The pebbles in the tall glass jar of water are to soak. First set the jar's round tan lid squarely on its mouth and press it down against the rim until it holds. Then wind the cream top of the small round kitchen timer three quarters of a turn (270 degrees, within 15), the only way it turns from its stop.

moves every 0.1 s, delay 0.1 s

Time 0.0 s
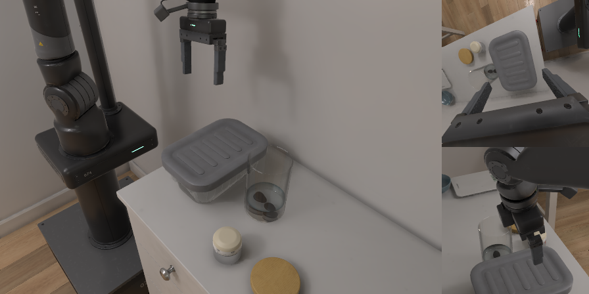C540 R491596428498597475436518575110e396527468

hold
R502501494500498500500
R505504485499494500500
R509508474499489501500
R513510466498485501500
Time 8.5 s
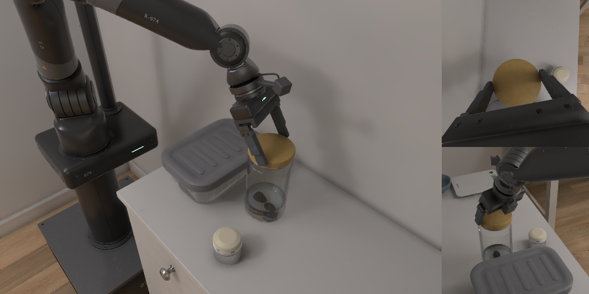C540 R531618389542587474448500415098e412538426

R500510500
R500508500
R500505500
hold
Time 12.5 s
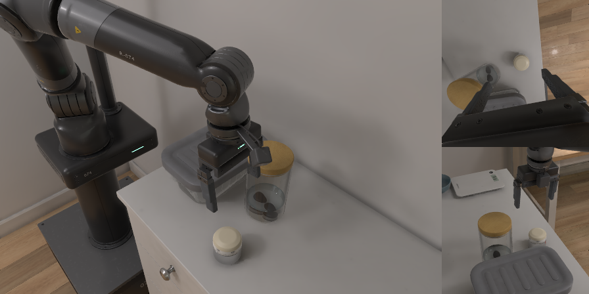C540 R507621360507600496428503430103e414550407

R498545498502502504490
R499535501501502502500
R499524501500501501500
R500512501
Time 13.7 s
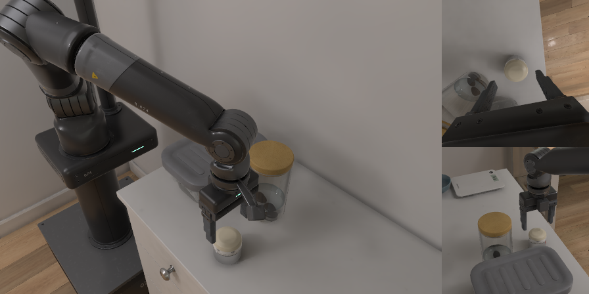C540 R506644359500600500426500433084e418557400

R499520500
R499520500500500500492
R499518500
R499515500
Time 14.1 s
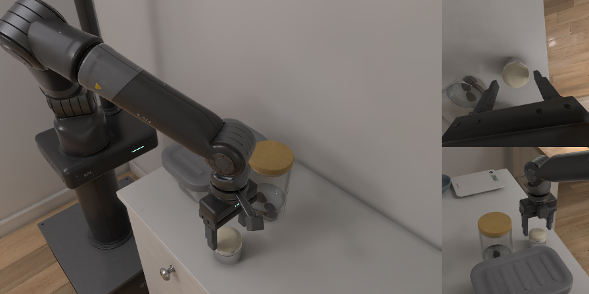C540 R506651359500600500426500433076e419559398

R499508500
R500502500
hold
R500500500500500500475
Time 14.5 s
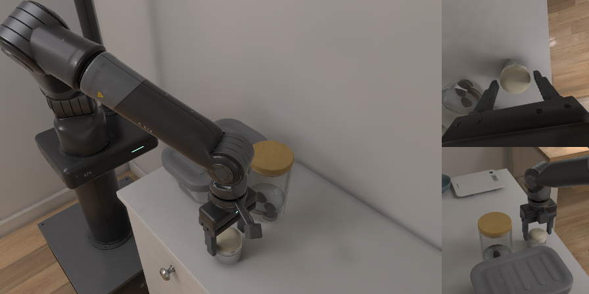C540 R505655359500600500426500433076e420560397

hold
hold
hold
hold
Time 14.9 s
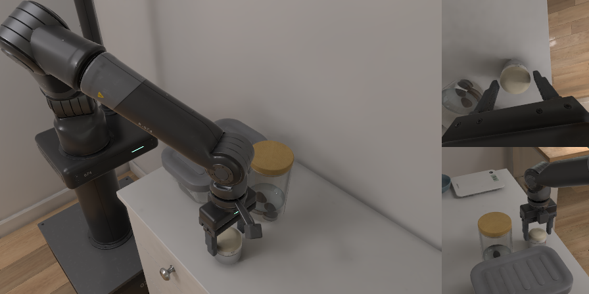C540 R505655359500600500426500433070e420560397

hold
hold
hold
hold
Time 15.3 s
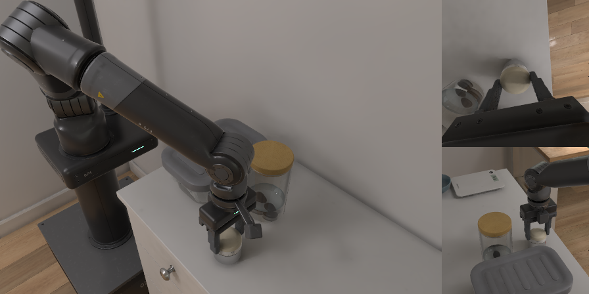C540 R505655359500600500426500433061e420560397

hold
R500503500
R500506500500501500500
R500507500500507500500
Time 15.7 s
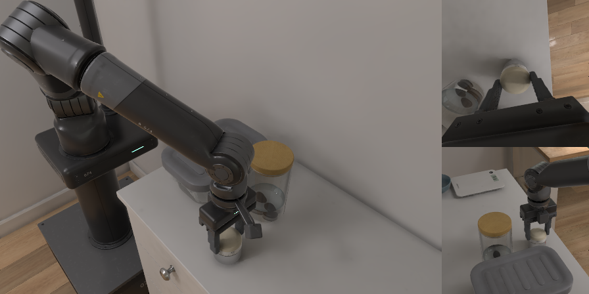C540 R505655359500600500425500433061e420560397

R500507500500515500500
R500507500500526500500
R500507500500536500500
R500507500500545500500e508496508
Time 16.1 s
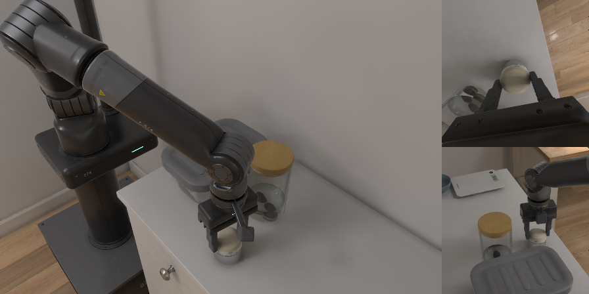C540 R505655359500600500410500457061e422559400

R500507500500551500500e510496509
R500506500500554500500e512495511
R500506500500554500500e513495512
R500506500499554501500e513496512
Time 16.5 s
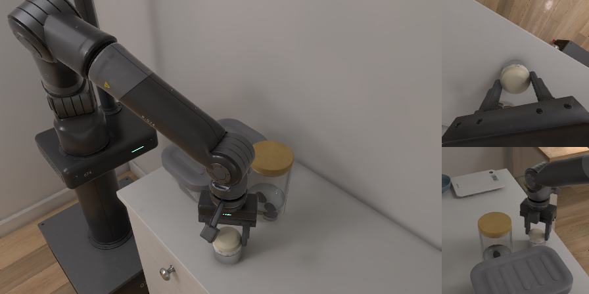C540 R505655359500600500402500521061e425556403

R500506500500555501500e513496512
R500506500500555500500e513497512
R500506500500554500500
R500506500500554500500
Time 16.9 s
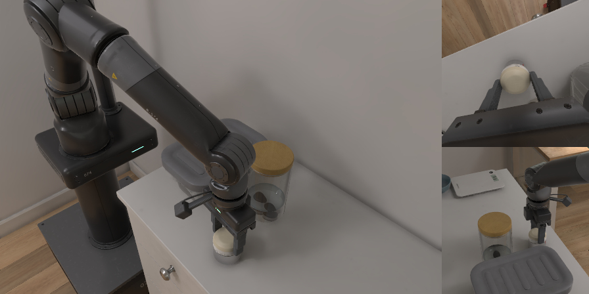C540 R505655359500600500448500585061e430554409

R500506500500555500500
R500506500500555500500
R500506500500554501500
R500506500500554501500
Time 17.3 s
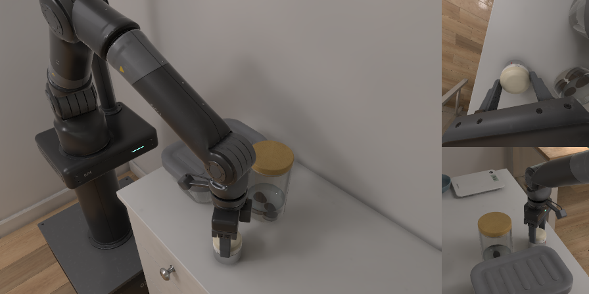C540 R505655359500600500535500594061e436552416

R500506500500554500500
R500506500500549500500
R500506500500542500500
R500506500500531500500
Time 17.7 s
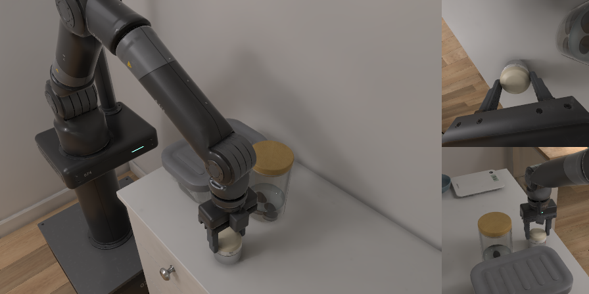C540 R505655359500600500589500545061e440552420

R500506500500520500500
R500506500500511500500
hold
hold
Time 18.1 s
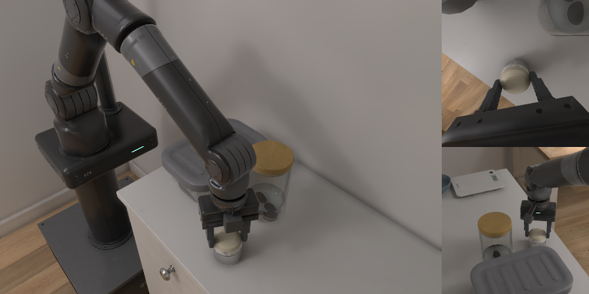C540 R505655359500600500598500521061e441552421

R500503500500500500510
R500500500500500500515
R500499500
hold
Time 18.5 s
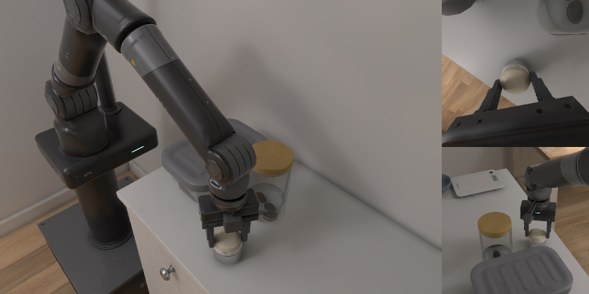C540 R505655359500600500598500521062e441552421

hold
R500500500500497500500
R500500500500479500500
R499500500500461500500
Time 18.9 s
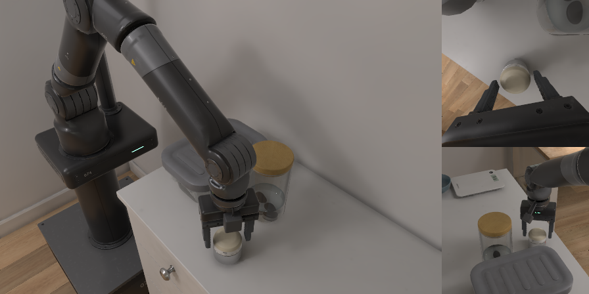C540 R505655359500600500598500522076e441552421

R499500500500453500500
R500499500500451500500
R500500500500450500500
R500500500500454500500
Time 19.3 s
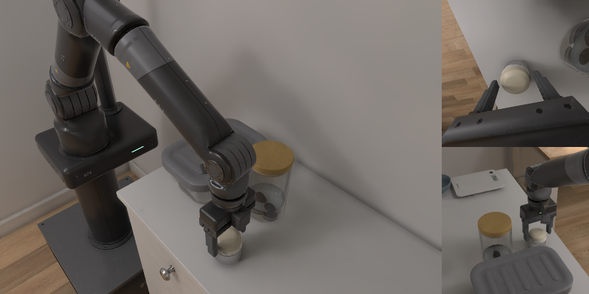C540 R505655359500600500564500577076e437552418

R500500500500471500500
hold
R500499500
R500499500500500500500
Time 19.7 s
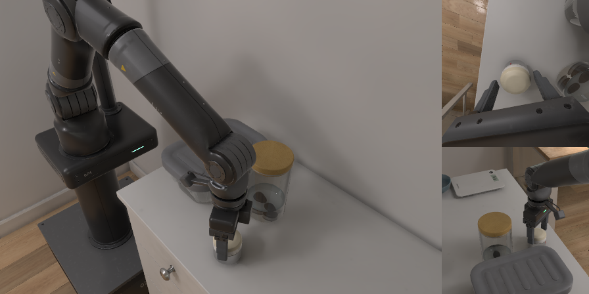C540 R505655359500600500524500597076e435552415

R500499500500500500475
hold
hold
hold
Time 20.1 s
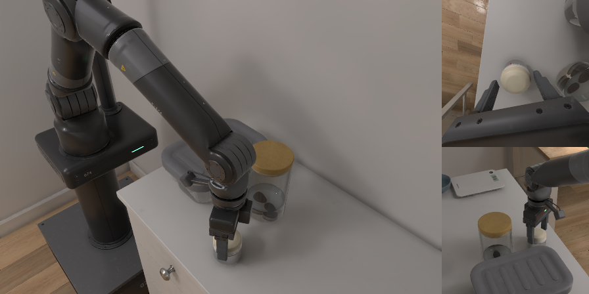C540 R505655359500600500524500597076e435552415

hold
hold
R500500500
hold
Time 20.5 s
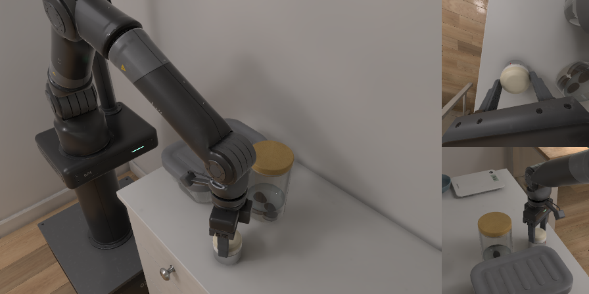C540 R505655359500600500525500597061e435552415

hold
hold
R500504500
R500506500500501500500
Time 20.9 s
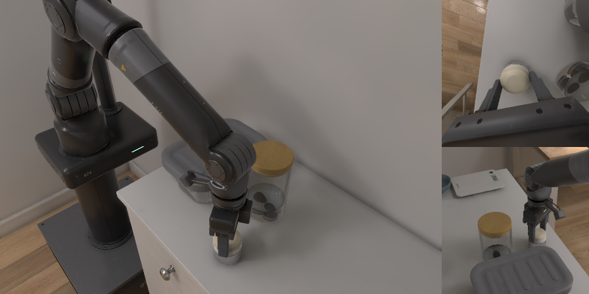C540 R505655359500600500525500597060e435552415

R500507500500507500500
R500507500500515500500
R500507500500526500500
R500507500500534500500
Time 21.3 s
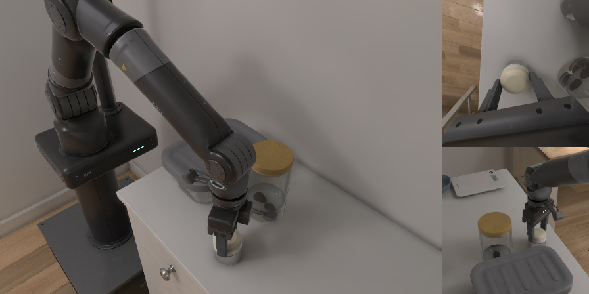C540 R505655359500600500539500592060e436552416

R500507500500538500500
R500507500500538500500
R500507500500539500500
R500507500500538500500
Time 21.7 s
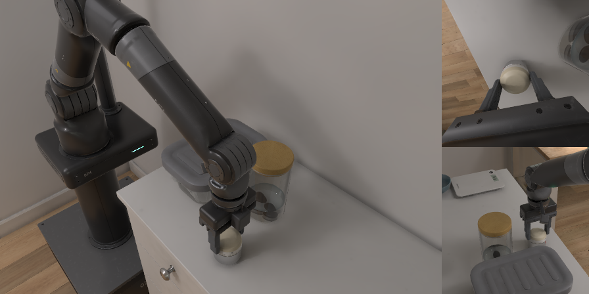C540 R505655359500600500582500557060e440552420

R500507500500530500500
R500507500500520500500
R500507500500511500500
hold
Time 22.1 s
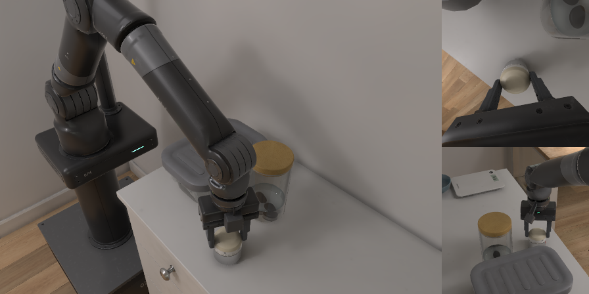C540 R505655359500600500598500522060e442552422

hold
R500504500500500500510
R500501500500500500518
R500500500
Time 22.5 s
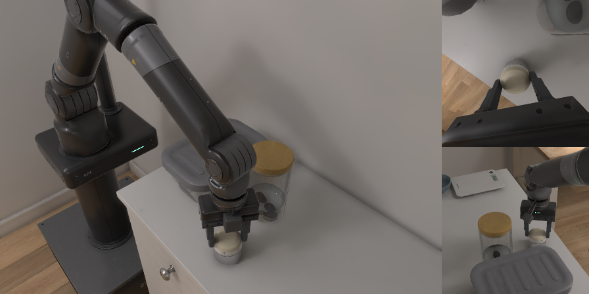C540 R505655359500600500598500521060e442552422

hold
hold
hold
hold
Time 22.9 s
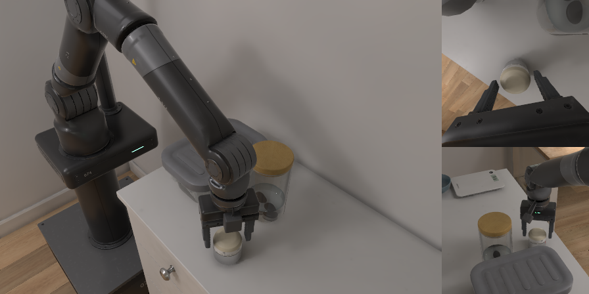C540 R505655359500600500598500521078e442552422

R500498500500500500509
R500488500
R500475500499500499512
R499463501496500496500
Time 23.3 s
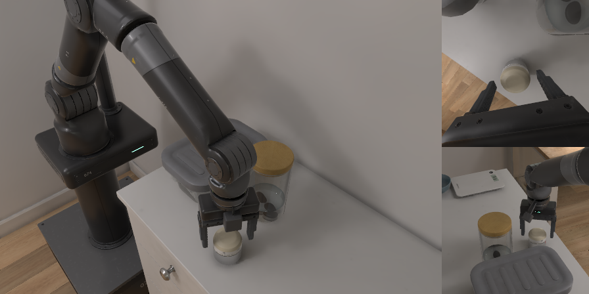C540 R505653359500600500598500521087e441551422

R498457502492500493508
R497458503489500489500
R497462503488500487504
R496465503488500487500
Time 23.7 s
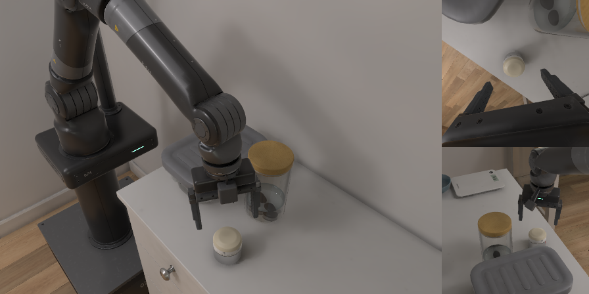C540 R505637360511599490597492521104e432542431

R497468503488500488500
R497474502490500490500
R498482502493500493500
R499491501
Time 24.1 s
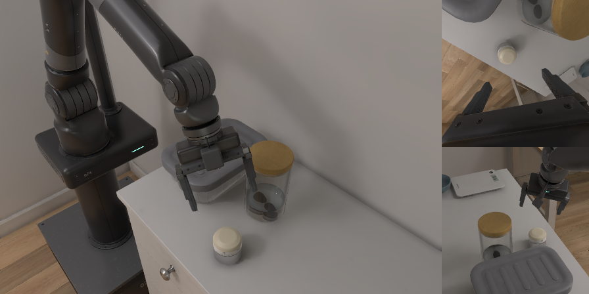C540 R503623361528592473595478524108e420534442

hold
hold
hold
hold
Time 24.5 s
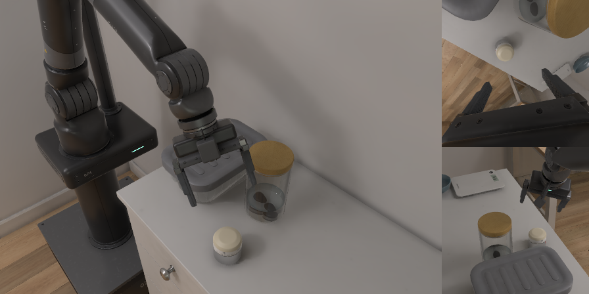C540 R503621361530591471594477524108e418533444

hold
hold
hold
hold
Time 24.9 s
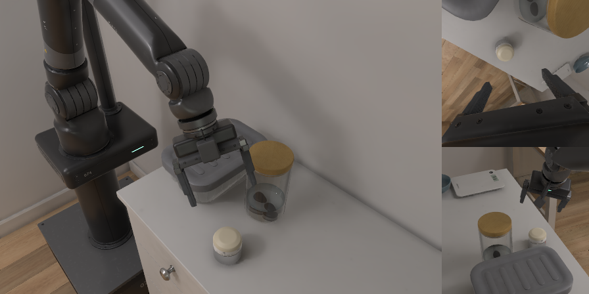C540 R503621361530591471594477524108e419533444

hold
hold
hold
hold
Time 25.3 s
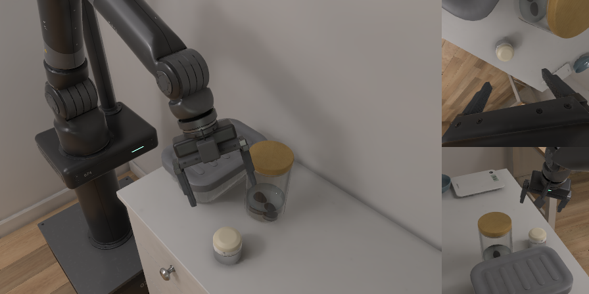C540 R503621361530591471594477524108e419533444

hold
hold
hold
hold
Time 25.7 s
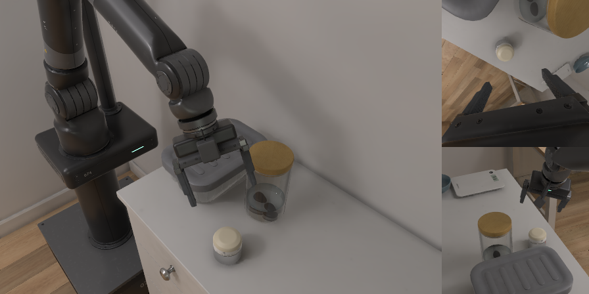C540 R503621361530591471594477524108e419533444

done
